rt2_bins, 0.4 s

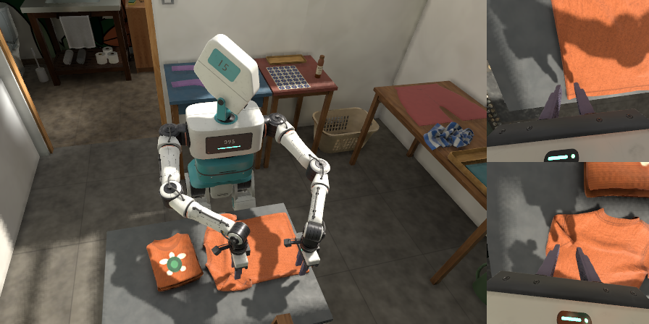R 575 -55 853, 0 0 -100, -100 0 0, 42. L 614 207 843, 0 0 -100, -100 0 0, 32. Base. Camera 1205 -251 2069, -70 21 -68, 24 97 6

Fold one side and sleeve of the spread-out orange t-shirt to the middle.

0 128 128 109 128 128 128 172 128 128 111 128 128 128 191 128 128 128
